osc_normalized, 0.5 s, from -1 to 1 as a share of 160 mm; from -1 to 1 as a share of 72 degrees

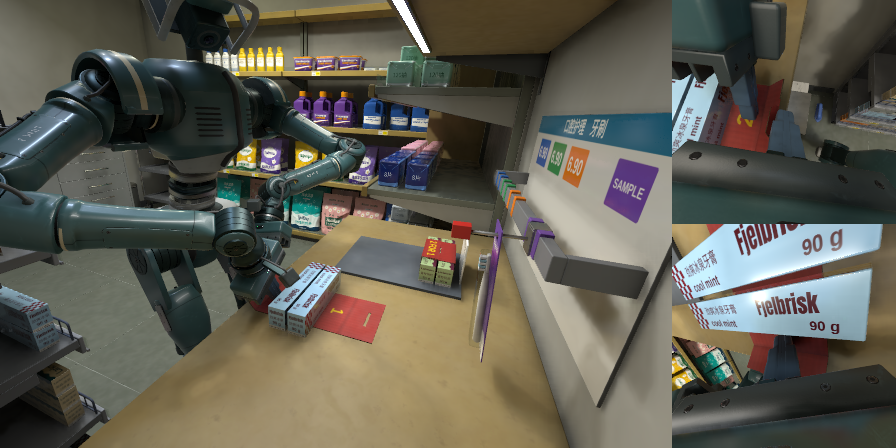R 373 -153 16, -6 52 -85, 11 -84 -53, 0. L 319 -147 34, 23 -62 -75, -97 -12 -20, 0. Base. Camera 720 -580 372, -42 84 -34, 89 46 4

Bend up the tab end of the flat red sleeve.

[0.002, 0.004, 0.023, 0.000, 0.000, 0.000, 0.95, -0.120, 0.027, 0.076, -0.006, 0.041, 0.000, 0.99, 0.000, 0.000, 0.000]
